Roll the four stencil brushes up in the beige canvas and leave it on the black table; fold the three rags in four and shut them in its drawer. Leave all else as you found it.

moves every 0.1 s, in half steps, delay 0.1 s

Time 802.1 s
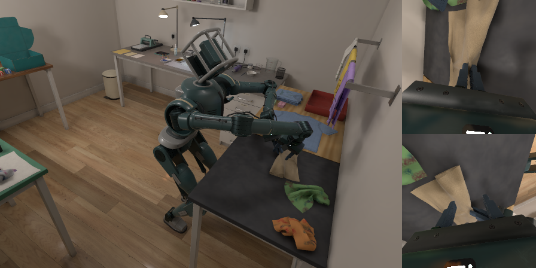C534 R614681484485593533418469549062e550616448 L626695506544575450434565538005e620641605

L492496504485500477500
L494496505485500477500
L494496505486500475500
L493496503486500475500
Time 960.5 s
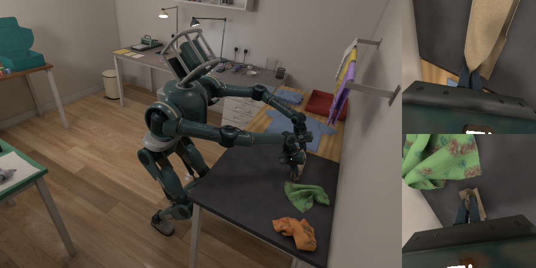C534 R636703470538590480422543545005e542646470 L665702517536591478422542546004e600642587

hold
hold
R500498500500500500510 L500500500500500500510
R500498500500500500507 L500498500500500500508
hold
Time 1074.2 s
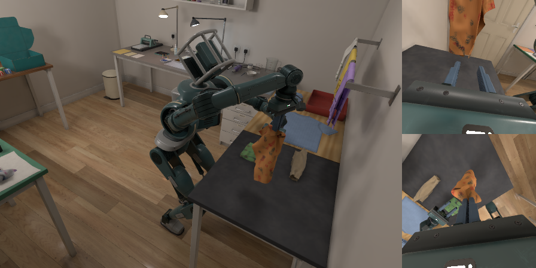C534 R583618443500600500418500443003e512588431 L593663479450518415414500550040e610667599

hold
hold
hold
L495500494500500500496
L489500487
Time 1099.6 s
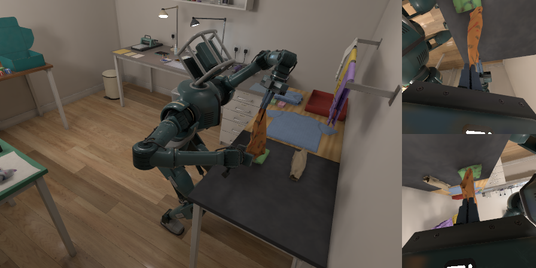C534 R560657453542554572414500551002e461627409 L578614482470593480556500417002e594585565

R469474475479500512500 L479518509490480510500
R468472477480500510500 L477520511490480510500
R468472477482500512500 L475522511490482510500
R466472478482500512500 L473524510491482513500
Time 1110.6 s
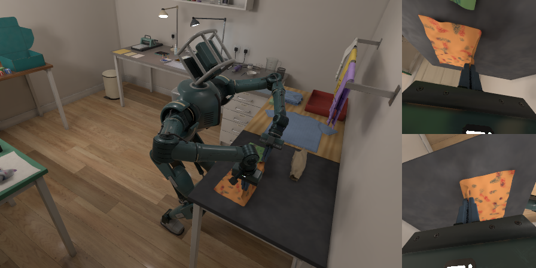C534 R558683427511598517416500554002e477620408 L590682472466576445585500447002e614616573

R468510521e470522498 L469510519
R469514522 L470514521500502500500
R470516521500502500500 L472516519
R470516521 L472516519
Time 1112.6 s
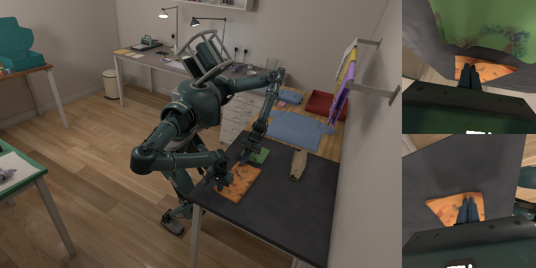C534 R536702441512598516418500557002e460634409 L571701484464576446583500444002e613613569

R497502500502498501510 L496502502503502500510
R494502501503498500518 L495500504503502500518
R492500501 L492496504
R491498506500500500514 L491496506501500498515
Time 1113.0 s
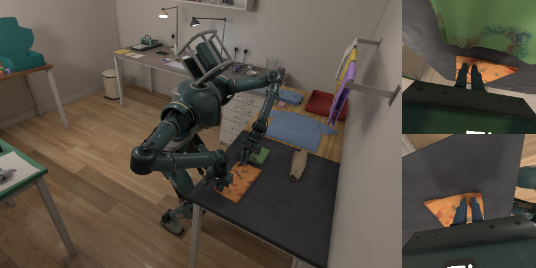C534 R536702442512598518417500556020e458634409 L570701485463577447582500443019e612612569

R491498506 L491498506
R491498506500500500505 L491500506500500500506
R488498506 L490500507
R487500508 L487500508
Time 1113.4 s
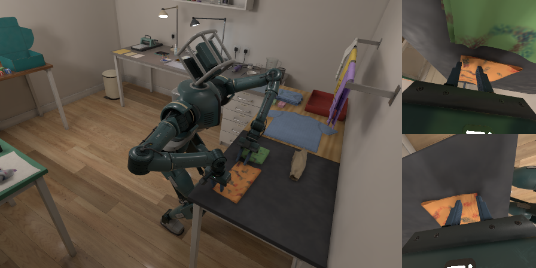C534 R533702443512598518417500556033e456635410 L567701486464577447582500443034e611609567

R486500509 L484500508
R484498508 L484498508e484474481
R484496508 L483496510502500501500e483474483
R484496508 L486496509
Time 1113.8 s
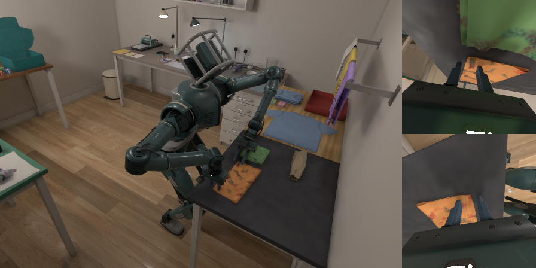C534 R530701445512598518417500556033e453637411 L564700488464577448582500443034e607603563

R486494509 L486494509
R487490508 L487490508
R488484506 L490484507
R491478506 L491480506
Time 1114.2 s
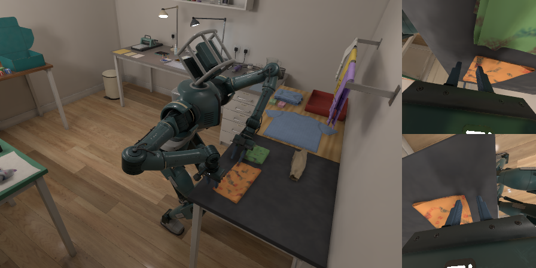C534 R527699447512598518417500556033e449638413 L561698490463577448582501443034e605599563

R496474502 L496474502
R497472500 L497472500
R500482500 L500482500
L500494500
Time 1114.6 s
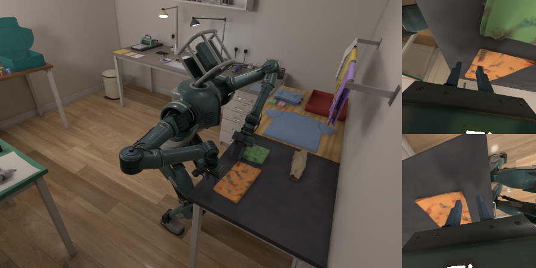C534 R526694447512598517417500556033e448638413 L561693490463577448582500443034e604597566

R500500500
hold
R502500501500498500504 L500500500500500497503
R508500496499492502500 L500500497501506496500
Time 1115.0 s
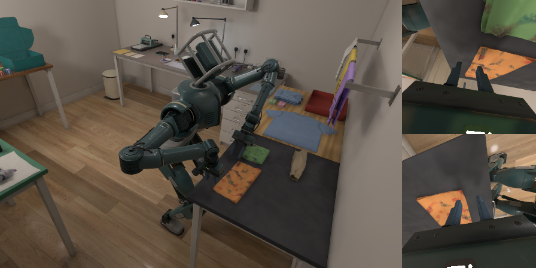C534 R526694447512598518417500556034e449638413 L560693490464577448582500443036e604596566

R515498493499486502500 L497498493503514490500
R523498489497478500500 L497498490503520485500e492496484
R527498487498472499500 L494498491504526484500e491494479
R528498488498470499500 L493498490504526481500e491496479
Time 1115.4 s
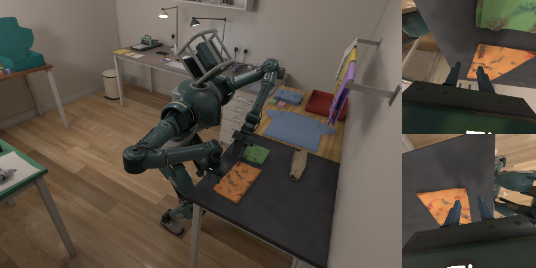C534 R530694445509598518411500545037e455635410 L560692489465581454575495434037e603596563

R529498491497470500500 L493498490504526481500e490498476
R529498491497472500500 L494498488504526481500e489498475
R530498492497472500500 L494500488504526481500e488498472
R529498494497470500500 L494500488504526481500e487498471
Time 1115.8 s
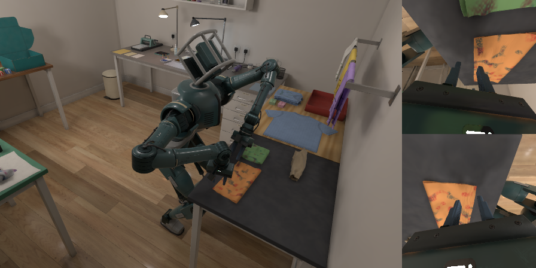C534 R536693443505598518403500524037e465630408 L558692486469588463559487420037e600595557

R528498495497470500500 L495500486506528482500e484496471
R528500495496472499500 L495500486506528482500e481496469
R528500495496472499500 L493500485504526481500e481496469
R528498498497470500500 L493498485504526481500
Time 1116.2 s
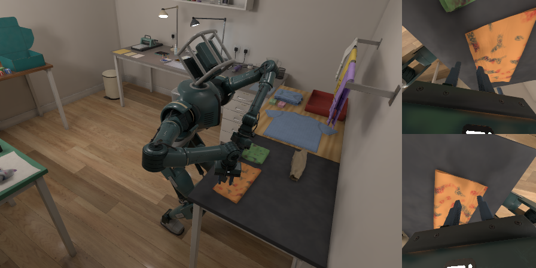C534 R542693442501599516400500501037e474627406 L557692483475593473539484409037e596594551

R528500498497470500503 L492500487504526481503
R528500498497470500500 L492502487503526482500
R527500500498470499500 L493500485504528484500
R526500501498472499500 L493502485505530486500
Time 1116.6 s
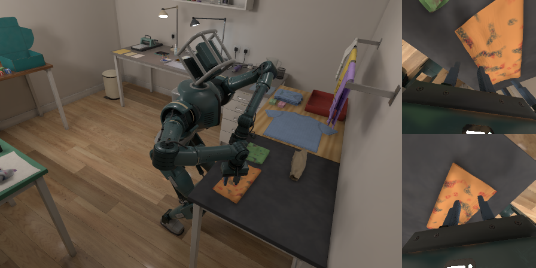C534 R549693442497599514402500478040e483625406 L555692480484597480517482403040e592594544

R528502503498472499500e535486503 L494502484503530485500
R528502505498470499500 L493504483503528485500
R529502508497470498500 L493504483505528486500
R532504511497472498500 L493506483504530488500
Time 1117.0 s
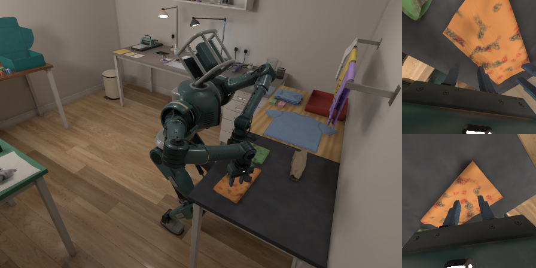C534 R555693443495599512410500457040e491623407 L554692477491599486494485401040e589597538

R533506512498472499500 L494506481502530487500
R531508515498470499500 L494508481503528485500
R530508517498470499500 L494508481505528486500e472506470
R533508519498470499500 L494510481505530486500e474508471
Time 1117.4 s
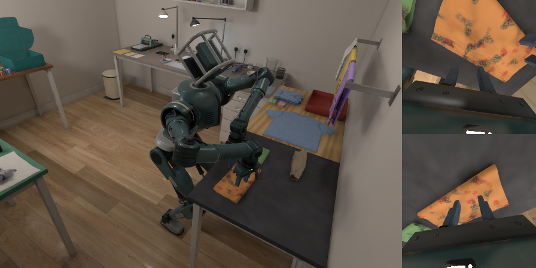C534 R562695446493599509422500438040e501623409 L552694473499600490470490405040e585599531

R533508519498472499500 L495508479503530485500e485520472
R532508518498474499500 L494508481502528487500e498530476
R527508517498476499500 L494508484503524490500e501530481
R519506514498482499500 L495506486503518492500e501526486
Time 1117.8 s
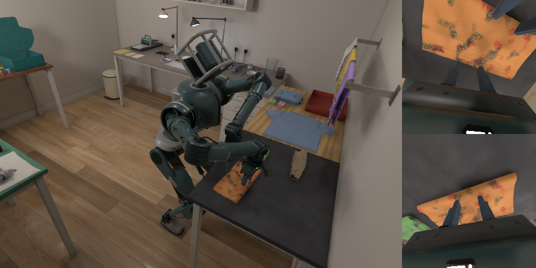C534 R569697450492600506438500421040e510623412 L551696468508599493448498415040e583604526

R515504511498488499500 L498504489502512494500e500518490
R509502504500492497500 L499502494e499508494
L498502499498502499500e501502498
R499500502500500500500
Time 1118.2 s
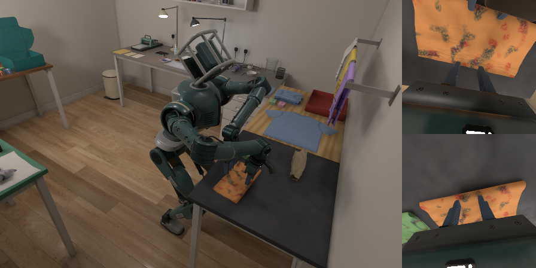C534 R571698451493600505443500418040e512623412 L551697467510599493443500418040e583607525

L500500500500500500500
hold
hold
R498504499 L500504497
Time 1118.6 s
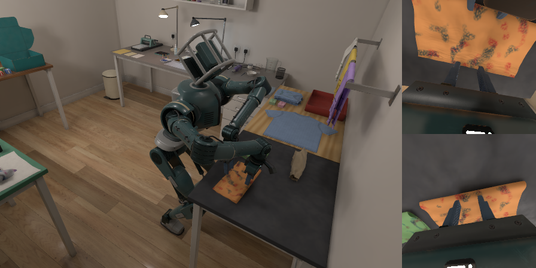C534 R571698451493600505443500418040e512623413 L550697467510599493443500418040e583607525

R498510499 L499508494e506520495
R500514500 L497510493e509526494
R500516500 L496512495e507526493
R500516500 L498514496e505522494
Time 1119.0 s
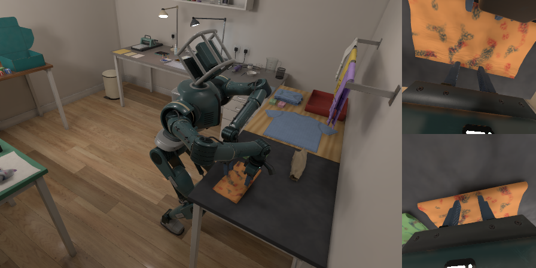C534 R571700451493600505443500418040e513624412 L550699466510599493443500418040e584611524

R500516500 L500514497e505522494
R500512500 L500512500e508518499
R500508500 L500508500e508518499
hold
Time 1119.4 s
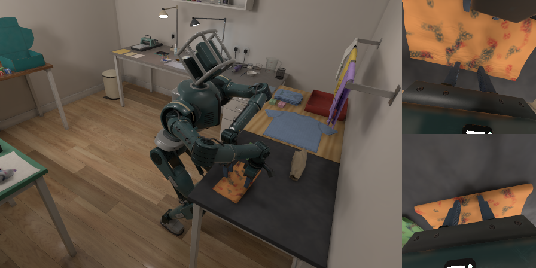C534 R571703451493600505443500418040e513625412 L550702465510599493443500418040e586616523

hold
L500500500
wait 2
R500502500 L500502500
R500506500 L500506500
R500510500 L500508500
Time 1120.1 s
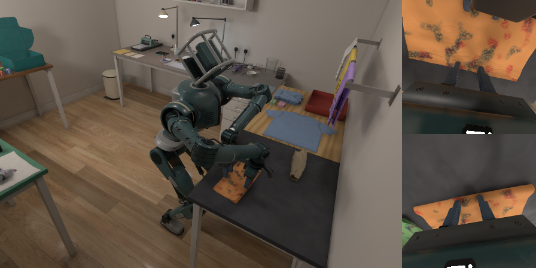C534 R571704451493600505443500418040e513625412 L550702465510599493443500418040e586616523

R500510500500502500494 L500506500502500501494
R500508500 L500504500
R498508499500500500500 L500504500500500500500
R497508500500500500497 L501506498
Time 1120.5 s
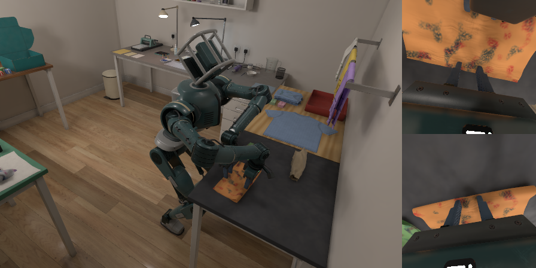C534 R571704452493600505442500418035e513626412 L550703465510599494443500418034e586617523

L501508498
hold
hold
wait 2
R498508499502498501503
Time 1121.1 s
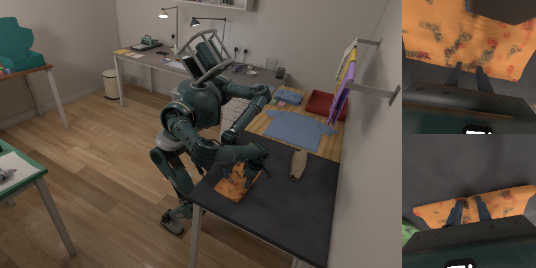C534 R571704452494600505442500418032e513626412 L550703465510599493443500418034e586617523

hold
L502506501
R498508499500500503497
hold
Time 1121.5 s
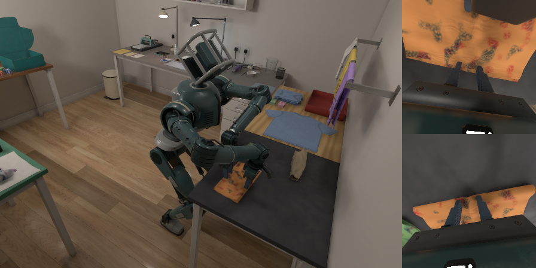C534 R571704452493600505443500418034e513626412 L550703465510599493443500418034e586617523

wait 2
L500508500
hold
R497510500
R497510500500500500503
R498508499 L502506501
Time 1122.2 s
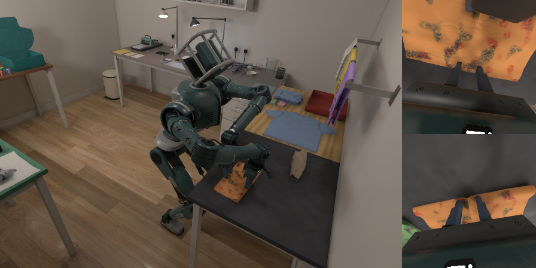C534 R571704452493600505443500418034e513626412 L550703465510599493443500418034e586617523

hold
R498508499502500501497 L500508500500500500497
L500508500500500500490
hold
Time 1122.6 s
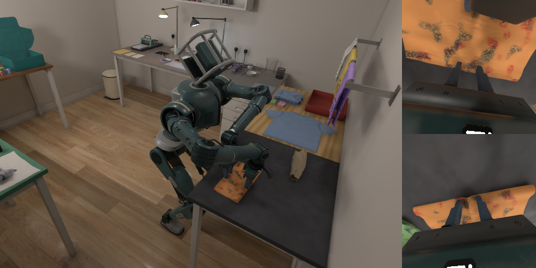C534 R571704452493600505443500418032e513626412 L550703465510599492443499418028e586617523

L502506501503500500509
hold
hold
R497510500502500501496 L500506500500500500495
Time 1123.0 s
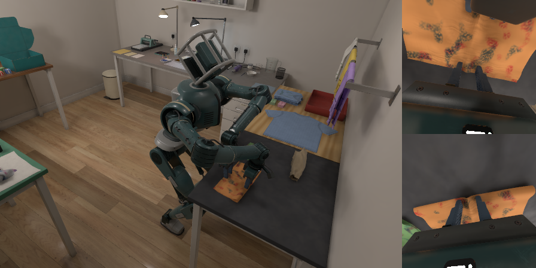C534 R571704452493600505443500418032e513626412 L550703465510599493443500418033e586617523

R497508500 L500508500
L502508501500500500497
hold
R498508499499500502494 L502506501503500500496
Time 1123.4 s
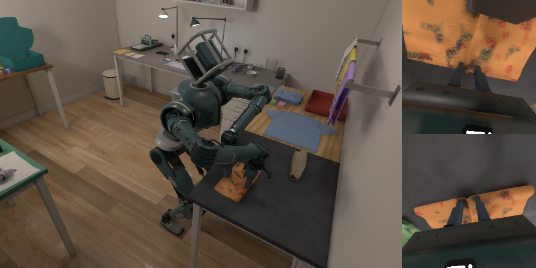C534 R571704452493600505443500418028e513626412 L550703465510599492443499418026e587617523

hold
R498510499502500501500 L500508500
hold
R498508499
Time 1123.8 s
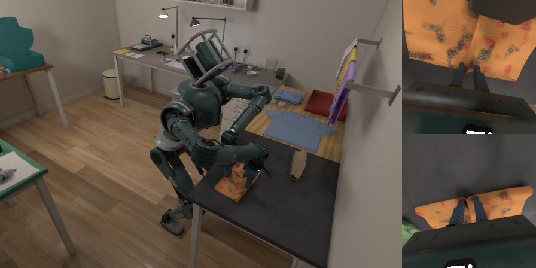C534 R571704451493600505443500418022e513626412 L550703465510599493444500417022e586617523

hold
R497508500500500500494 L502508501500502500494
hold
L502506501
R498508499500500503497
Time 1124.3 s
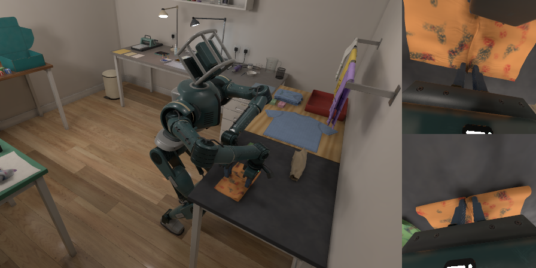C534 R571704452494600505443500418017e513626412 L550703465510599493443500418016e587617523

L502508501501500498497
L502508501501500498509
R498510499500500500496 L502506501500500500496
hold
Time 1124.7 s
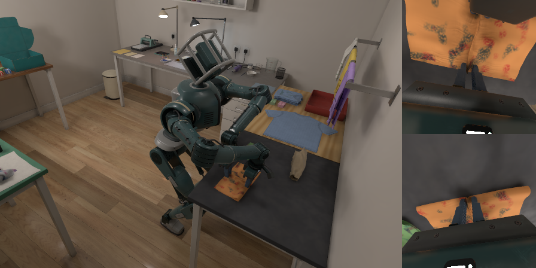C534 R571704452493600505443500418011e513626412 L550703465510599493443500418015e586617523

L500508500
R498508499
R498508499502500501495 L500508500503500500495
R498508499502500501495 L500508500503500500495
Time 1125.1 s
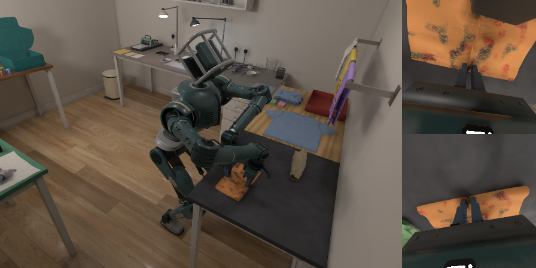C534 R571704452494600505443500418007e513626412 L550703465510599493443500418008e586617523

hold
R498510499 L500506500500500500500
hold
R498508499499500502490 L501508498
hold
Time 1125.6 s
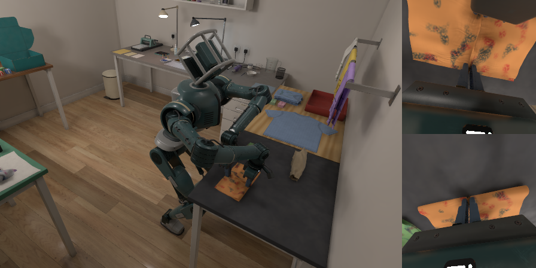C534 R571704452493600505443500418004e513626412 L550703465510599493443500418006e586617523

hold
R498510499
L500506500
hold
R498508499 L500508500
hold
hold
hold
hold
R498510499 L500506500
hold
hold
R498508499 L500508500
hold
hold
hold
hold
R498510499
L500506500
hold
R498508499 L500508500
hold
hold
hold
hold
R498510499 L500506500
hold
L500508500
R498508499
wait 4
R498510499 L500506500
hold
L500508500
R498508499
hold
hold
hold
L500506500
R498510499
L500508500
R498508499
hold
hold
hold
R498498499 L500496500
R497488500502500501500 L500486500
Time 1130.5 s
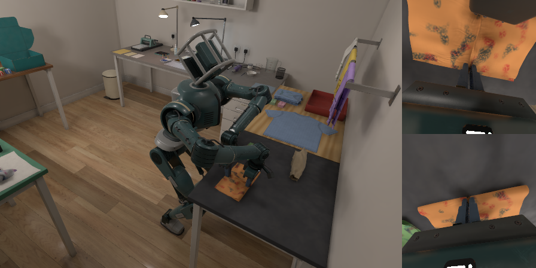C534 R571704451493600505443500418004e513626412 L550703465510599493443500418006e586617523

R497472500502498501500 L500472500500500500490
R500462500 L500462500
R500460500499498502500 L500458497499498502500
R497460498498498503500 L498460496496496502500
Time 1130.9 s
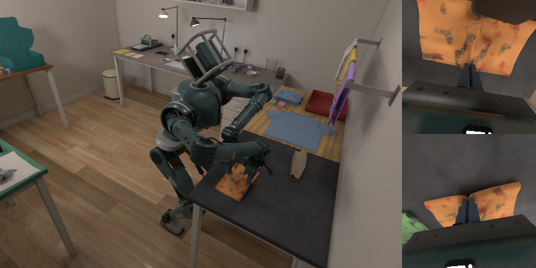C534 R571696451492600505444499417004e512623412 L550694465509599492444499417005e587614525

R494460498495498504500 L495460496495496504500
R494460495495498504500 L494460495495498504500
R492462494495496504500 L491462491496498502500
R490462493495496504500 L487464491496496502500e492480504
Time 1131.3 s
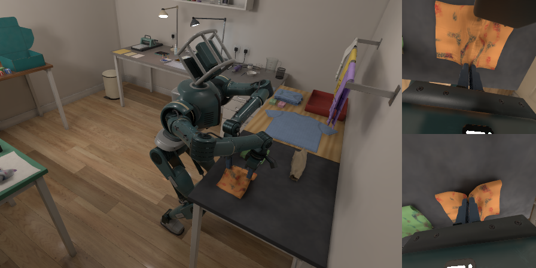C534 R570688451490599501445495416004e511619413 L549687464508599489445495416005e588610527

R487462493495496504500 L487464491495496504500e493476507
R487462493494496505500 L487462488491498506500e499482509
R488464489490496507500 L486464485490496507500
R485466487488498506500 L484466484490496507500
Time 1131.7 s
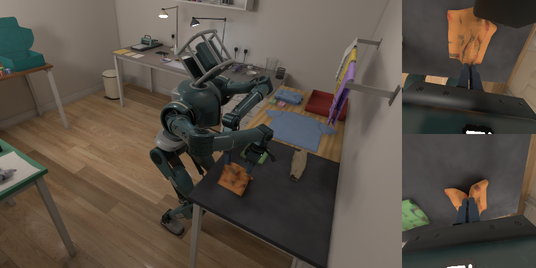C534 R567679448486599494448487415004e510615414 L545677461503598483448487415005e587606528

R483468486490498507500 L483470483491496506500
R485472487491496506500 L484474484491498506500
R489480487494496505500 L488480486492498504500
R491488491495498504500 L493486490493498503500
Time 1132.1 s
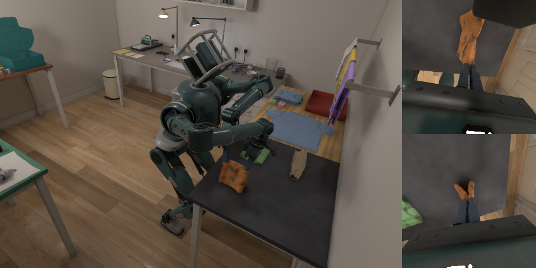C534 R564673445482598488451481415004e509611415 L542672458500597477450480415005e587605529

R495494494496500502500 L495494494
hold
hold
hold
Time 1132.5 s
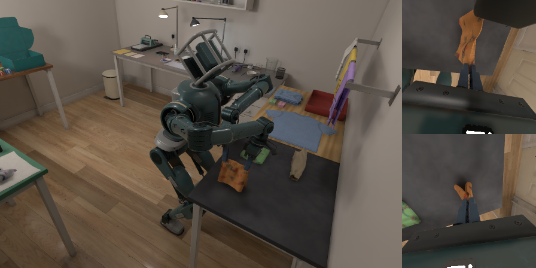C534 R563673445481597487451479416004e508611415 L542672457500597476451479416005e586605529

hold
hold
hold
hold
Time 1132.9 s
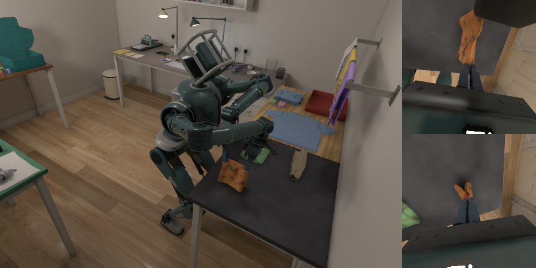C534 R563673445481597487451479416004e508611415 L542672457500597476451479416005e586605529

hold
hold
hold
hold
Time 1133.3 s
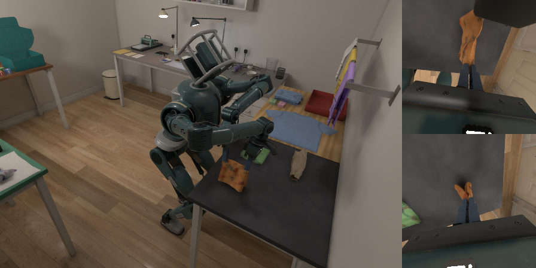C534 R563673445481597487451479415004e508611415 L542672457500597476451479416005e586605529

hold
hold
hold
hold
